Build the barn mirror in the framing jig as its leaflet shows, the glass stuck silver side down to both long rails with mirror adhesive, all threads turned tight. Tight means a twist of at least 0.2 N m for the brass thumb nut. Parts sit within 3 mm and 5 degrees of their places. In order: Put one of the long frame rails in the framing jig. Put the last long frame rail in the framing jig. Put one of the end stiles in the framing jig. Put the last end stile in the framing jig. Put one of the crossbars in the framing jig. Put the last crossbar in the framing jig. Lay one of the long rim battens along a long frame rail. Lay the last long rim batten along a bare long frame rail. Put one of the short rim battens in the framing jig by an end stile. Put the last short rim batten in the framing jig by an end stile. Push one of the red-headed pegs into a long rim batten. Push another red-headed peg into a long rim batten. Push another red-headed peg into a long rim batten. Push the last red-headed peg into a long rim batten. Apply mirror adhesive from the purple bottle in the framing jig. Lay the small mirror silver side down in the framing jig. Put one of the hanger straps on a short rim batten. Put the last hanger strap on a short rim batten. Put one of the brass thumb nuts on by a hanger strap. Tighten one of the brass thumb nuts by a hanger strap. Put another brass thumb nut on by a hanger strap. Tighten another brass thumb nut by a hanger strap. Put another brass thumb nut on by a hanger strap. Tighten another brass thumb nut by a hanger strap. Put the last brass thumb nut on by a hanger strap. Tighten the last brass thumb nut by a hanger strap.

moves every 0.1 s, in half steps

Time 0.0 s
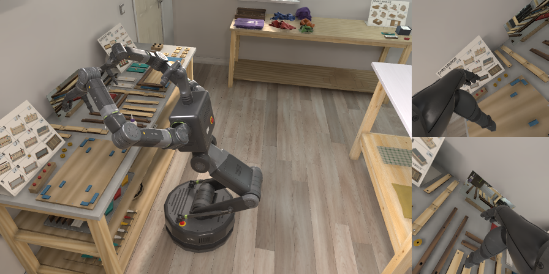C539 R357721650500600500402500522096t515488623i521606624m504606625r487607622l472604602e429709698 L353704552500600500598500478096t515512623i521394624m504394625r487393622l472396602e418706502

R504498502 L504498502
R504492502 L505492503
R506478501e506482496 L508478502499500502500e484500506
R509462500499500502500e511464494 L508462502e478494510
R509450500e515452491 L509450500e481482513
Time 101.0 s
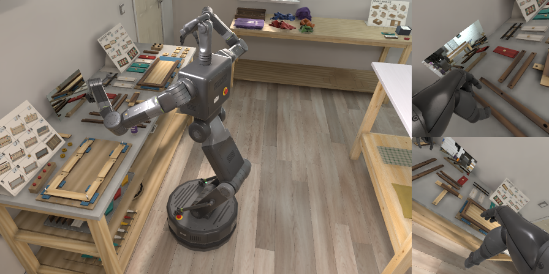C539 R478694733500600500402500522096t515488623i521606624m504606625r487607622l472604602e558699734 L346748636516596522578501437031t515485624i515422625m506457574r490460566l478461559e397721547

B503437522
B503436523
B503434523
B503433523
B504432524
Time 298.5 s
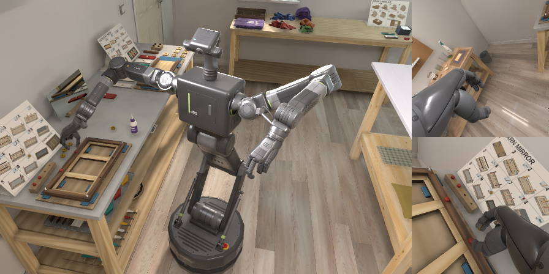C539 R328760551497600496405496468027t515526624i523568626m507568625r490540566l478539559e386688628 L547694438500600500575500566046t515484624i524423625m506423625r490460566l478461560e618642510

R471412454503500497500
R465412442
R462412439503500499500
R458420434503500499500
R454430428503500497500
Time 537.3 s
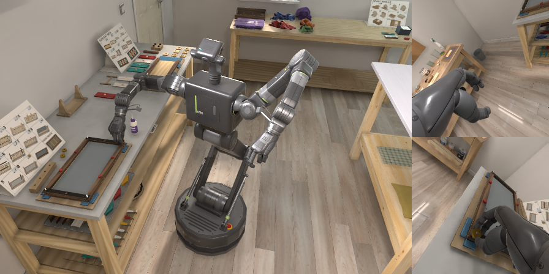C539 R387770574500600499473499404012t510533623i526563625m504558624r490543556l478542551e404732674 L554717475500600500576500565046t515484624i524423625m506423625r490460566l478461560e608646554

R503498497501496498500t500499500i499500500m500501500
R503498497503494499500t500499500i500501500m500502500
R502500496502492501500t500499500i500502500m500502500
R502500496500490500500t501498500i500502500m500502500
R502500496500482500500t502494500i500505500m500506500r500499502l500499501
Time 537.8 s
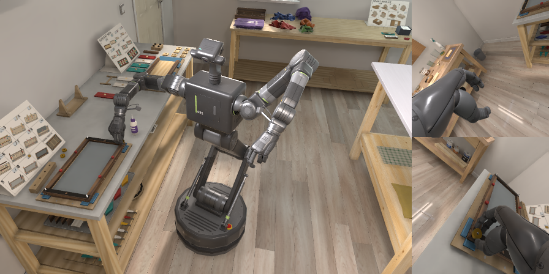C539 R387770574500600500480500402019t509530623i526566625m504562625r490542556l478542551e403731674 L555717475500600500576500565046t515484624i524423625m506423625r490460566l478461560e609646554

R501500498502454501500t504492500i499506500m501510500r501497503
R501500498502424501500t504494501i499503500m501510500r500498506l501498505
R499498497500410500500t503498501i499501500m502504500l501499503
R499498497500408500500r500500503l501498503
R499498497500406500500i499500500m501498500r500500502l500499504
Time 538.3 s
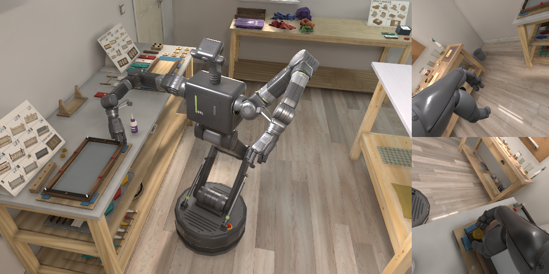C539 R387770574499600501549501413032t514523624i524570625m506571625r490540562l479539556e397723667 L555717475500600500576500565046t515484624i524423625m506423625r490460566l478461560e608646554

R499498497500406500500t501500500r500500502
R498498499500408500500r500500502l500501503e457384412
R501498498500414500500r500500502
R503500495498444499500r500500502l501500501
hold
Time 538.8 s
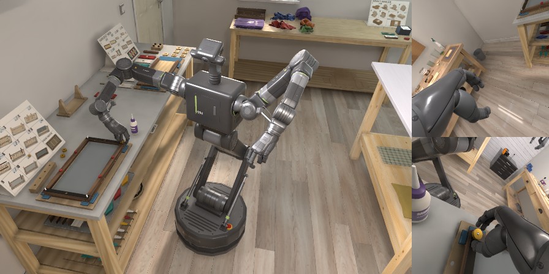C539 R387770573499600500593501462032t515523624i524570625m506570625r490540566l479539560e387699648 L555717475500600500576500565046t515484624i524423625m506423625r490460566l478461560e608646554

R500500500500496500500
hold
Rt500503500i500497500m500498500
R500498500501502498500t500505500i500495500m500496500
R500498500501506498500i500495500
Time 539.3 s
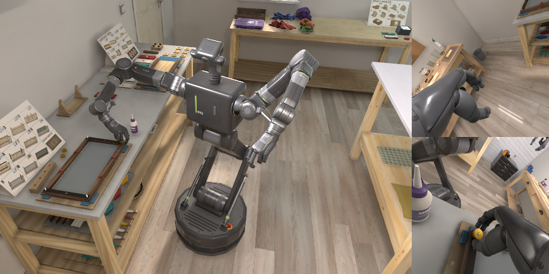C539 R387770574500600500592500462025t515527624i524567625m506567625r490540566l479539560e387698648 L555717475500600500576500565046t515484624i524423625m506423625r490460566l478461560e609646554

R500500500501508498500t500504500i500495500m500496500
R500500500502512501500t500504500i500495500m500496500
R500498500502528501500t500504500i500495500m500501500
R500500500500546500500t501505499i499497499m500498499
R498500499500554500500t502518494i498491497m499491496r500501498l500500498
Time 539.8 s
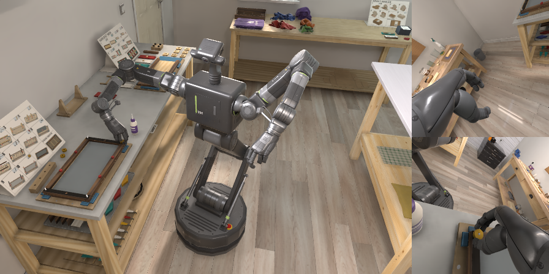C539 R387770574500600501580500439019t514530624i524563626m506566625r490540566l479539560e389703654 L555717475500600500576500565046t515484624i524423625m506423625r490460566l478461560e609646554

R499500497500554500500t504524491i498488495m499487495r500500497l501500497
R499498497500554500500t505524491i498487495m499487495r500500497
R498498495500556500500t507526489i497486494m500486494r500500497l501500497e531580547
R498498495499556502500t509529487i497485494m500484493r500500497
R495498496499556502500t506530487m499483493r500500497l500500498e531552534
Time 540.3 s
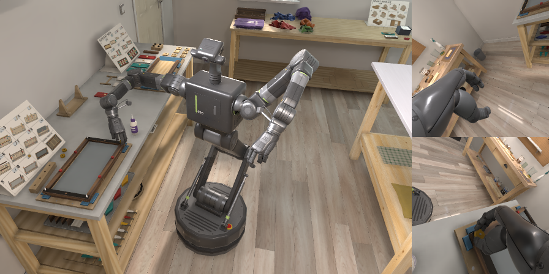C539 R388770574500600500541500409014t513533623i524559624m507566625r490540561l479539555e396723667 L555717475500600500576500565046t515484624i524423625m506423625r490460566l478461560e608646554

R495496496499556502500m498482492r500500497l500500498
R494496495500554500500t508530487i497489496l500501498
R491498496500544500500
R491498496499532502500t511530486r500501498l500501498
R490498498501518503500
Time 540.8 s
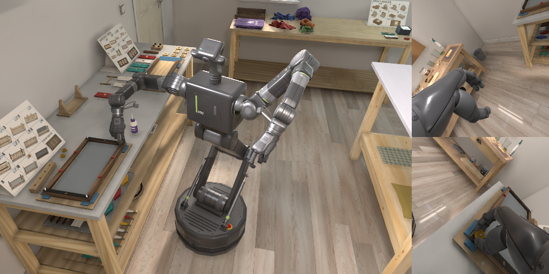C539 R389770574501600500505500400014t511533623i524558624m506566625r490540558l479540552e402730672 L555717475500600500576500565046t515484624i524423625m506423625r490460566l478461560e608646554

hold
Rm500480491r499501499l500501499
hold
R498500499500500500500
Rt511530486r500502499
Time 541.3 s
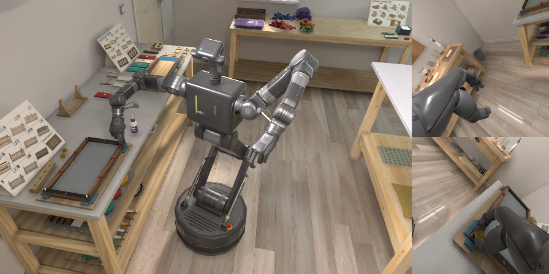C539 R388770574501600500505500400014t512533623i524558624m508566625r490541556l478541551e402731672 L555717475500600500576500565046t515484624i524423625m506423625r490460566l478461560e608646554

hold
hold
R499500497500500500500
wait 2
Rt512530486m497480490
R499500497500500500500
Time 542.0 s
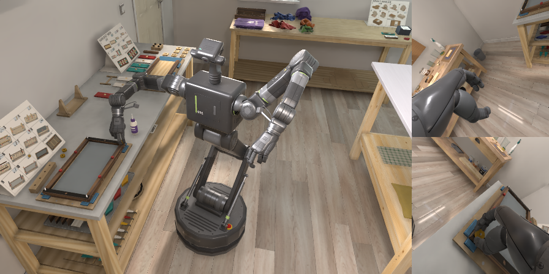C539 R389770574501600500505499400014t513533623i524558624m506566625r490543556l478541551e402731672 L555717475500600500576500565046t515484624i524423625m506423625r490460566l478461560e608646554

hold
hold
Rt503525488i498489496m500478490
Rt494511494i498489496m500485494
Rm499486495
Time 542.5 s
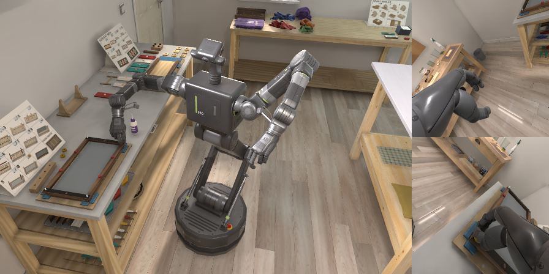C539 R389770573501600499505499400000t525551617i522556624m507560624r490543556l478541551e402731672 L555717475500600500576500566046t515484624i524423625m506423625r490460566l478461560e609646554

Rt495511493m498486494
Rm499485494
Rt496510493i499488496m499485493
R491498505502500501500t495503497i499493498m500489495r500499502l500500501
R487496505504498502500t492486503i501505501m500500498r500497503l501498503
R486498507504496502500t491472506i501516503m501509501r500498508l501498505
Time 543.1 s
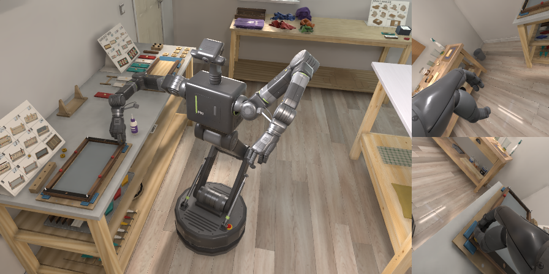C539 R389770573501600500506500400000t525550616i522558625m506561625r490541558l478541552e402730672 L555717475500600500576500565046t515484624i524423625m506423625r490460566l478461560e609646554

R487498505501494503500t490470506i502517503m500510501r500499505l501498507
R488500503499494502500t488472506i501511501m500509501r500500503
R494502499500492500500t491482503i500503499m500503500r500500502l500500503
R499500497501492498500t498497502i500499499r500500502
R501498498500494500500t502504500r500500502
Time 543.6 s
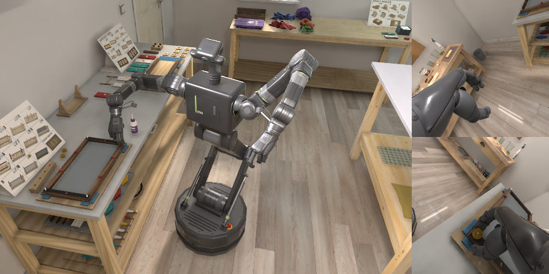C539 R387770574501600500513500401041t513517624i524573627m506571625r490540564l479539559e401729672 L554717475500600500576500565046t515484624i524423625m506423625r490460566l478461560e608646554

R503498499500496500500t503506500r500500502
Ri500499499
R499500497t500502500
hold
Rt500501501
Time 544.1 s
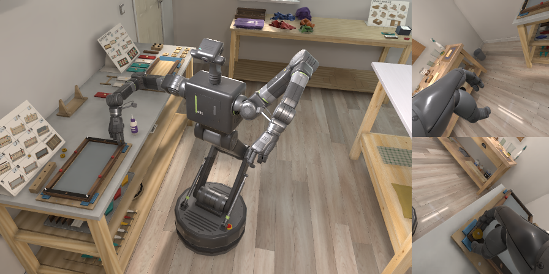C539 R387770574501600500514500401035t515522624i524572626m506571625r490540566l479539560e401729671 L555717475500600500576500565046t515484624i524423625m506423625r490460566l478461560e608646554

R501492498t500501501i500499500
R501482498
R502466501
R502456505
R503458512
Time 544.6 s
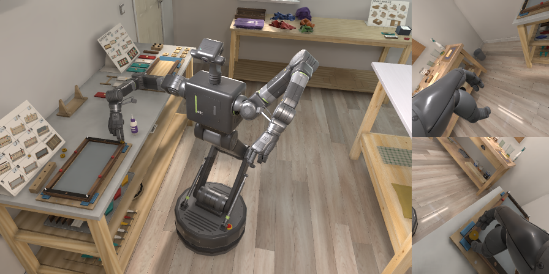C539 R388763575500600500514500401033t515522624i524571626m506571625r490540566l479539560e401730671 L555717475500600500576500565046t515484624i524423625m506423625r490460566l478461560e609646554

R506468516
R505482513
hold
hold
hold
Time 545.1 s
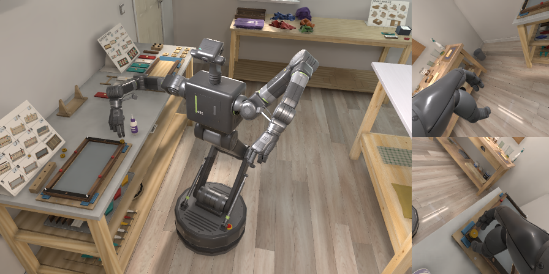C539 R388760578500600500514500401033t515522624i524571626m506571625r490540566l479539560e403732672 L555717475500600500576500565046t515484624i524423625m506423625r490460566l478461560e608646554

hold
hold
R500498496
hold
hold
R499500497
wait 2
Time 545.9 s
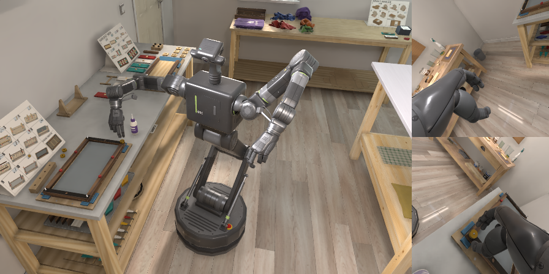C539 R388760577501600500514500401033t515522624i524571626m506571625r490540566l479539560e402732672 L555717475500600500576500565046t515484624i524423625m506423625r490460566l478461560e608646554

B505497493
B514492478
B524485461
B533478447
B539474437
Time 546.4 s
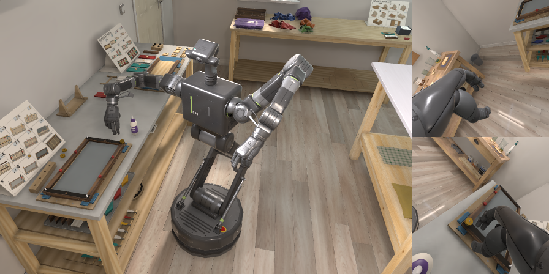C539 R378759585500600500504500400033t515522624i524571626m506571625r490540566l479539560e400731678 L534717467499600500582501558046t515484624i524423625m506423625r490460566l478461560e594646540

B542472432
R499500502500500500500 B539473436
B535476442
B528482455
B518489471
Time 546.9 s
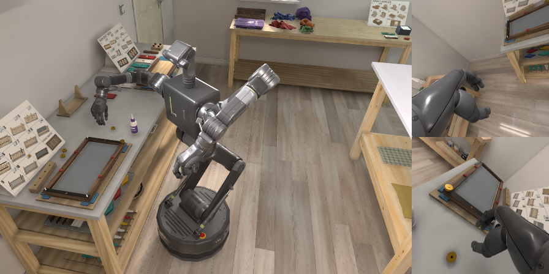C539 R355760607501600500482500402033t515522624i524571626m506571625r490540566l479539560e400732693 L481717458500600500592500538046t515484624i524423625m506423625r490460566l478461560e558646516

B507496488
hold
hold
hold
hold
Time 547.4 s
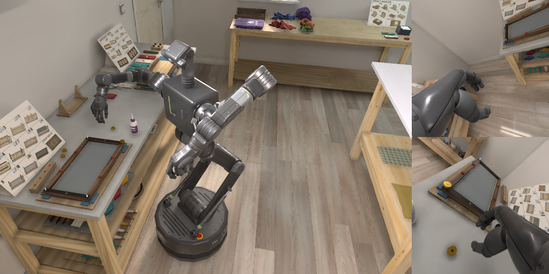C539 R356759610500600500480500402033t515522624i524571626m506571625r490540566l479539560e400732694 L478717458499600500593500536046t515484624i524423625m506423625r490460566l478461560e555646514

hold
hold
hold
hold
hold
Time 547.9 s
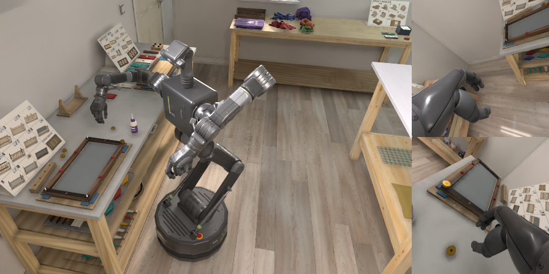C539 R355760610500600500480500402033t515522624i524571626m506571625r490540566l479539560e400732694 L477717458500600500593500536046t515484624i524423625m506423625r490460566l478461560e554646514

hold
Rt500499500i500502500m500498499
Rt500491502i499512502m499488492
Rt500479501i496524501m499478477
Rt500471499i494528498m500476461
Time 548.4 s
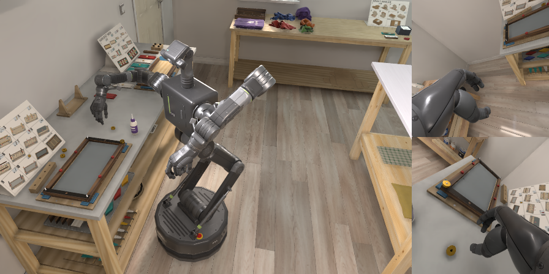C539 R355760610500600500480500402043t515512626i522585628m507557614r490540566l479539560e400732694 L477717458500600500593500536046t515484624i524423625m506423625r490460566l478461560e554646514

Rt500475497i494521496m499487464
Rm501495479
Ri497504499m501498492
Rm501500495
hold
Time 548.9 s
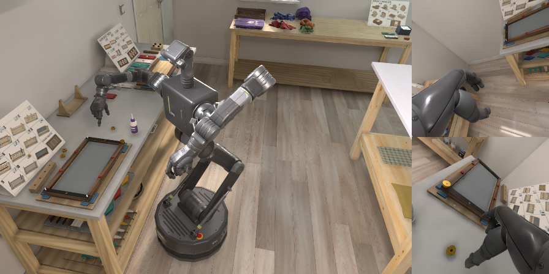C539 R355760610500600500480500402071t515488623i515605624m506543577r490540566l479539560e400732694 L477717458500600500593500536046t515484624i524423625m506423625r490460566l478461560e554646514

Rt501503501i500499500
R506500507t501510501i500495501m500500499
R516500523t500515501i500491501
R525512536t500513498i500490500
R531528543t500510493
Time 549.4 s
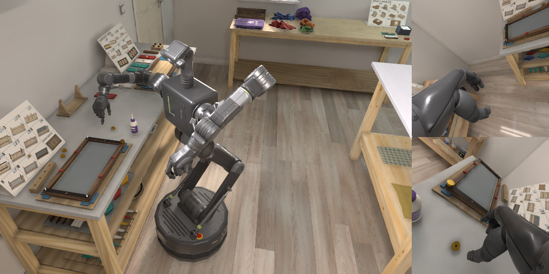C539 R358761614500600500480500402050t515503624i515592627m506543574r490540566l479539560e405737695 L477717458500600500593500536046t515484624i524423625m506423625r490460566l478461560e554646514

R526538534t500511485i500498497
R512538517t501510485i500495489
R503526503t501510490i501489482
R499512497t500505496i501490485
Rt500503498i501490492
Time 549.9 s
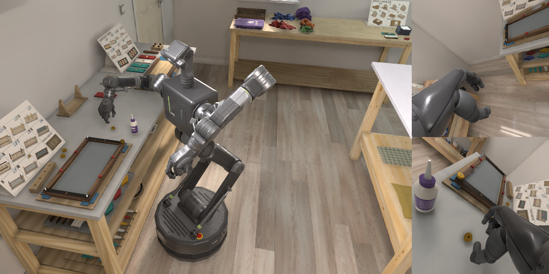C539 R362768619500600500480500402027t516519607i516578609m506543574r490540566l479539560e413744696 L477717458500600500593500536046t515484624i524423625m506423625r490460566l478461560e554646514

Rt500504499i500497498
Ri500496500
Rt500502500i500498500m500500499r500500499
Rt500507498i501492497m500500497r500500497l500500498
R498506499t500499500i500499500m499500500r500500501l501500500
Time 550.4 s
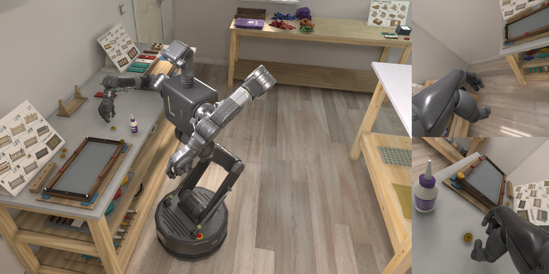C539 R362768619500600500480500402018t516524606i517570607m506543573r490540565l479539559e413744696 L477717458500600500593500536046t515484624i524423625m506423625r490460566l478461560e554646514

R498518499t501499501m500500501r500500501l500500501
R498534499t500497501
R499550497
R501554498499498502500e519508502
R501548498
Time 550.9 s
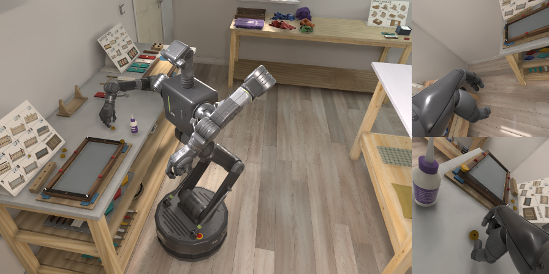C539 R362777619501600500480500402020t516522606i517571608m506543574r490540566l478539560e416746696 L477717458500600500593500536046t515484624i524423625m506423625r490460566l478461560e554646514

R500534500
R498524499
R499518497
R499512497
R498506499
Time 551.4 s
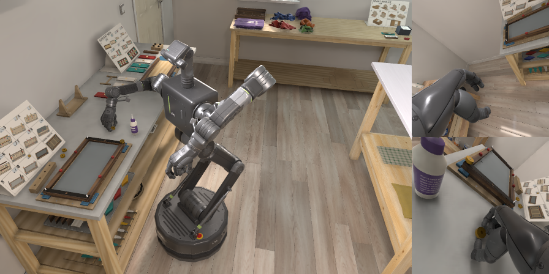C539 R362785619500600500481500402020t516522606i517571608m506543574r490540566l478539560e418747696 L477717458500600500593500536046t515484624i524423625m506423625r490460566l478461560e554646514

R498502499
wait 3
R499500497
hold
R499502497
hold
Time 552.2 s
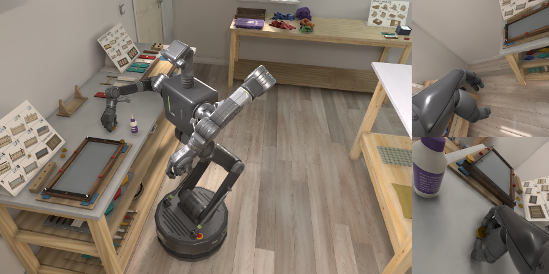C539 R362786619500600500481500402020t516522606i517571608m506543574r490540566l478539560e418748696 L477717458500600500593500536046t515484624i524423625m506423625r490460566l478461560e554646514

hold
R498500499
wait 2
Rt500502500i500498500
Rt501505500i501495500
hold
Ri501495500
Rt500502500i500495500
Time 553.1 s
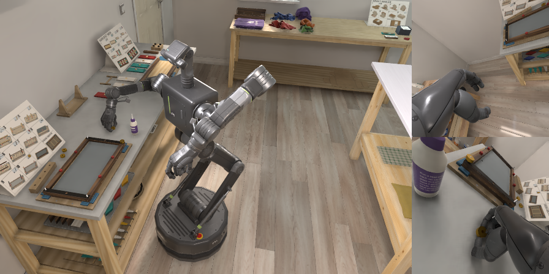C539 R362786619500600500481500402012t517527606i518566607m506543574r490540566l478539560e418748696 L477717458500600500593500536046t515484624i524423625m506423625r490460566l478461560e554646514

hold
Rt500498500i500499500
R500502500t500501499i500498499m500500499r500500499l501500499
Rt501504498i501496498m500500497r500500497l501500497
R499502497
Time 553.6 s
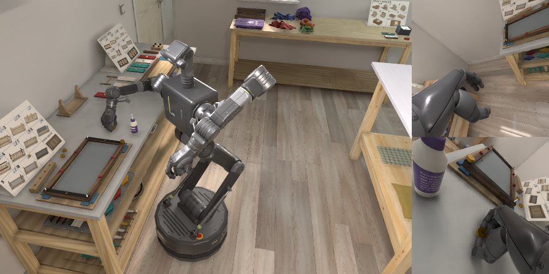C539 R362786619500600500481500402011t517528606i518563607m507544573r490540565l479539559e418748696 L477717458500600500593500536046t515484624i524423625m506423625r490460566l478461560e554646514

R499502497t501505499i501495499m500500497r500500497l501500497
Rt500504499m500500497r500500497
Rm500500497r500500497l501500498
Rm500500497r500500497l500500498
hold
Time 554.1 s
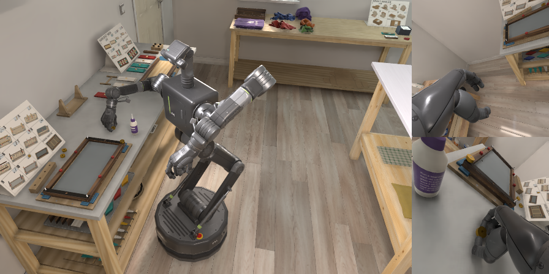C539 R362786619499600499480499402009t518529606i518563607m507544567r490540560l479539554e418748696 L477717458500600500593500536046t515484624i524423625m506423625r490460566l478461560e554646514

Rm500500497r500501497l500500498
hold
Rm500500497l500501498
hold
Rm500501499r499499500
Rt499502499i500496499
hold
Rt500502499r500499501
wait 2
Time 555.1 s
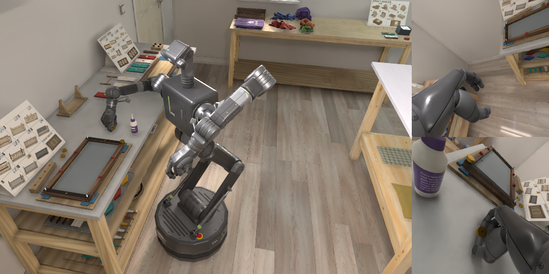C539 R362786619500600500481499402010t518529606i518563607m507545563r490539558l479540552e418748696 L477717458500600500593500536046t515484624i524423625m506423625r490460566l478461560e554646514

hold
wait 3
R498490499
R498476499
R499456497
R499442497r500499500
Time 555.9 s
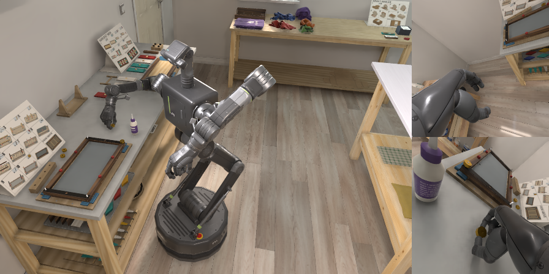C539 R362781619500600500481500402010t518529607i518564608m507545563r490539558l479540552e417747696 L477717458500600500593500536046t515484624i524423625m506423625r490460566l478461560e554646514

R499434497
R496432498501498498500
R484432501501490498500
R472436505500480500500i501496499
R462456507500472500500
